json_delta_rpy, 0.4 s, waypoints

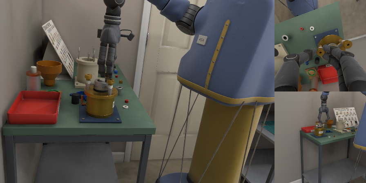R 628 -51 160, 0 0 -100, 63 78 0, 17, tips 0 -22 177, 15 17 178, -15 17 178. Camera 1015 742 400, -53 -78 -33, -85 52 13

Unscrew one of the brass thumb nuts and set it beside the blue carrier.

{"arm": {"position": {"x": 1.3, "y": -1.5, "z": 0.0}, "rotation": {"roll": 0.1, "pitch": 0.0, "yaw": 44.3}, "grip": 0.00, "thumb": {"thumb_x": 0.0, "thumb_y": 14.7, "thumb_z": -5.0}, "index": {"index_x": 0.0, "index_y": -7.4, "index_z": -3.1}, "middle": {"middle_x": 0.0, "middle_y": -10.0, "middle_z": -3.2}}}
